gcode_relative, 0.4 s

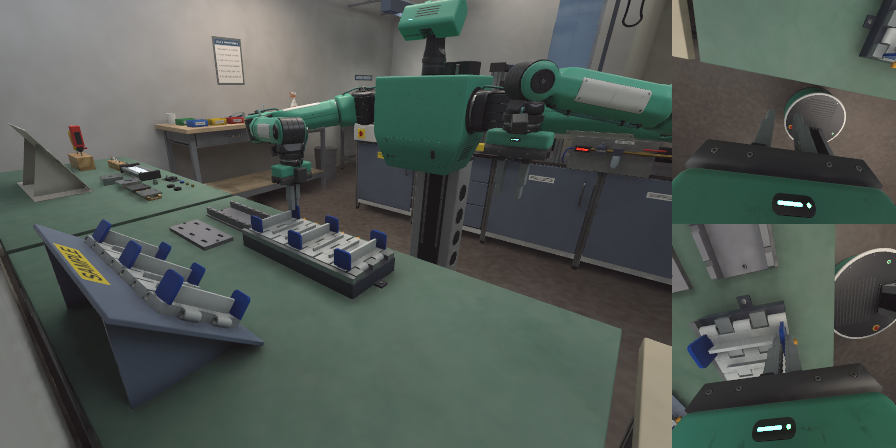R 541 -151 91, 0 0 -100, -100 1 0, 5. L 417 379 209, 0 -1 -100, 1 -100 1, 26. Base. Camera 1155 556 409, -69 -61 -38, -66 75 0

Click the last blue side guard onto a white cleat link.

T1 G91 G1 X-0.1 Y0.2 Z2.7 A0.1 B0.0 C-0.2 S25.9
T2 G91 G1 X-0.3 Y0.0 Z0.1
